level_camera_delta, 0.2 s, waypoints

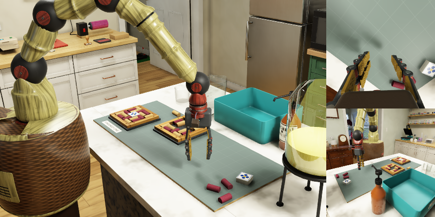R 98 753 1294, 0 100 1, 99 0 -16, 56. Base. Camera 832, -2 40 92, 100 5 0

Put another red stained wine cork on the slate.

R517501442499519501500 B500500500
